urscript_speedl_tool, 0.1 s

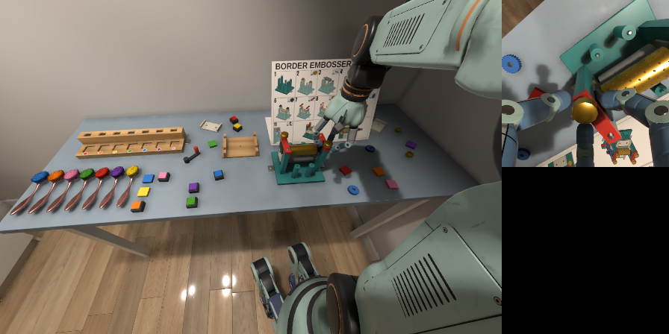R 235 359 362, -2 100 -2, -49 1 87, 33, tips 0 -25 147, 21 13 146, -21 12 147. Base. Camera 507, 0 80 60, 100 0 0

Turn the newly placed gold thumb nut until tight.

speedl(in_tool([0.000, 0.000, 0.000, 0.00, -0.01, -2.25]), a=5)
rq_move(195)
set_thumb([0.000, 0.000, 0.000])
set_index([0.000, 0.000, 0.000])
set_middle([0.000, 0.000, 0.000])
set_base([0.000, 0.000, 0.00])
